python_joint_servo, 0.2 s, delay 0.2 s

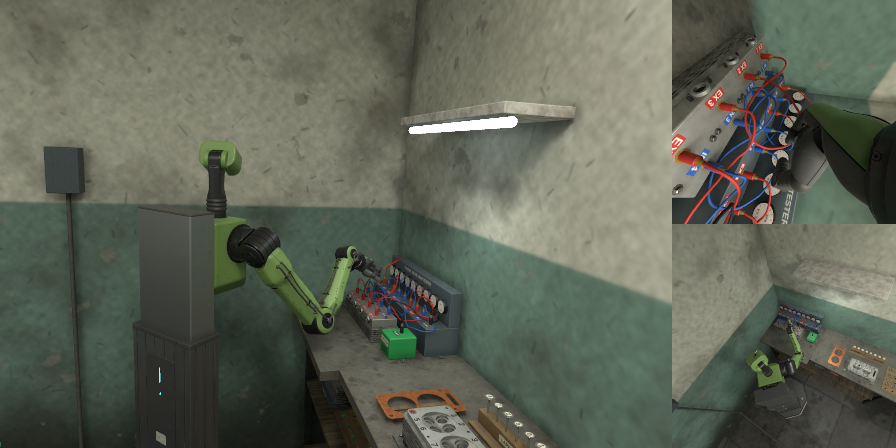R joints 28 19 110 -79 -50, 625 -339 1006, 40 -72 -56, 87 50 -3, 14, tips 17 27 106, 17 67 107, 7 44 75, -10 40 66. Torso joints 666. Base. Camera -940 -1056 1513, 84 51 -16, 53 -85 5
arm.servo_j([0.496, 0.331, 1.924, -1.376, -0.877])
arm.gripper.move(0.014)
arm.move_thumb(0.017, 0.027, 0.106)
arm.move_index(0.017, 0.067, 0.107)
arm.move_middle(0.007, 0.044, 0.075)
arm.move_ring(-0.010, 0.040, 0.066)
torso.move(0.666)
base.move(0.000, 0.000, 0.000)

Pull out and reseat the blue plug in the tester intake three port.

arm.servo_j([0.490, 0.337, 1.934, -1.379, -0.872])
arm.move_thumb(0.017, 0.026, 0.106)
base.move(0.019, 0.000, 0.058)
